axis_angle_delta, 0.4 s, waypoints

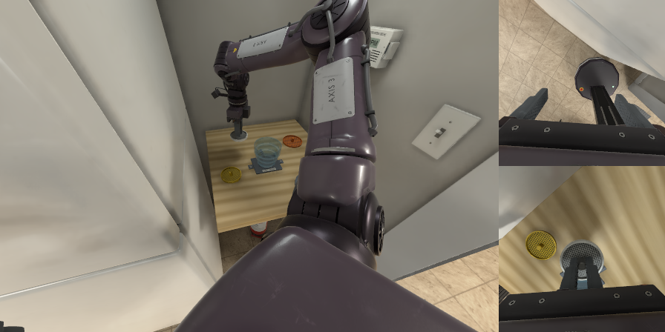R 479 -521 144, 1 0 -100, 32 -95 0, 12. L 321 145 269, 0 0 -100, -18 -98 0, 110. Base. Head -54 45. Camera 102 -68 528, 41 -58 -70, -81 -58 0

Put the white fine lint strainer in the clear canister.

right position: -12.2 -3.4 0.6; rotation: 0.25 0.97 0.01 0.8; gripper: 0.0
left position: 0.0 0.0 0.0; rotation: -0.44 -0.89 -0.11 0.1
base: 0.0 0.0 0.0
head: 0.1 0.0
